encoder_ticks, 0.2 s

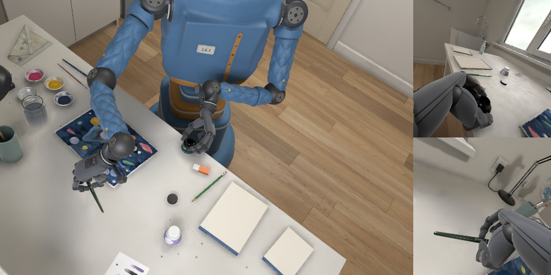R joints 64 35 -38 71 14 -108 97, 644 -455 44, 5 2 -100, 3 -100 -2, 0, tips 17 33 107, 24 53 109, 6 45 64, -14 42 56. L joints 36 5 -74 109 -31 -80 131, 473 -120 31, 46 -70 -55, -83 -55 0, 38, tips 17 -17 123, 25 -68 124, 6 -75 124, -14 -43 56. Torso joints 238. Camera 1209 -352 1138, -55 22 -80, 12 98 18
2771,2445,1618,2857,2212,824,3147,0,17,33,107,24,53,109,6,45,64,-14,42,56,2458,2106,1206,3293,1699,1140,3537,38,17,-17,123,25,-68,124,6,-75,124,-14,-43,56,238

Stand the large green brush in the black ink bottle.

2765,2466,1622,2914,2238,830,3162,0,18,39,105,25,48,106,6,45,64,-13,42,56,2458,2106,1205,3292,1699,1140,3537,23,18,-28,122,25,-64,123,6,-70,123,-13,-43,56,238
